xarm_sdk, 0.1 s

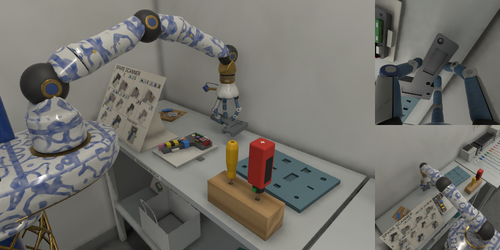R 673 -71 877, 1 1 -100, 100 -10 1, 40, tips 0 -42 146, 18 11 147, -18 11 147. Base. Camera -73 -743 1303, 57 71 -42, 77 -64 -5
arm.set_servo_cartesian([673.5, -70.7, 877.5, 179.4, -0.8, 84.5])
arm.set_gripper_position(242)
arm.move_thumb(0.0, -41.8, 146.3)
arm.move_index(18.3, 11.2, 147.1)
arm.move_middle(-18.3, 11.1, 146.8)
base.move(0.0, 0.0, 0.0)

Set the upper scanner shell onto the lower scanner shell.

arm.set_servo_cartesian([635.4, -60.4, 889.2, 180.0, -0.7, 98.3])
arm.set_gripper_position(152)
arm.move_thumb(0.0, -29.5, 143.8)
arm.move_index(13.2, 3.4, 143.8)
arm.move_middle(-12.6, 3.2, 143.3)
base.move(0.0, 0.2, 0.0)
